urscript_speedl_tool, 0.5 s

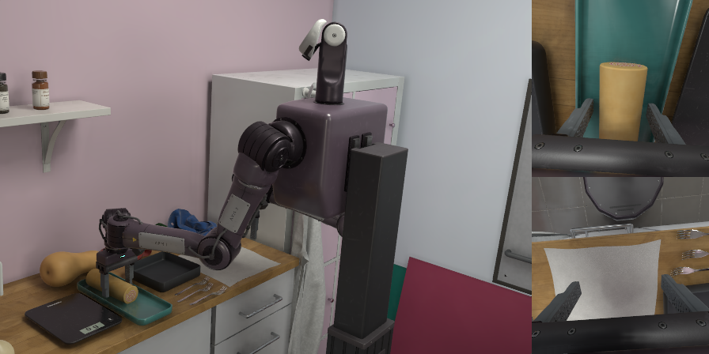R -37 707 1729, 0 100 0, -64 0 -77, 110. L -384 796 1530, 0 100 0, -61 0 -79, 72. Base. Camera 1708, 2 27 96, 100 -6 0

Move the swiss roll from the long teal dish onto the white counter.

speedl(in_tool([0.000, 0.000, 0.000, 0.00, 0.00, 0.00]), a=5) # right
rq_move(0) # right
speedl(in_tool([-0.044, 0.000, 0.001, 0.00, 0.00, -0.05]), a=5) # left
rq_move(88) # left
set_base([0.000, 0.000, 0.000])
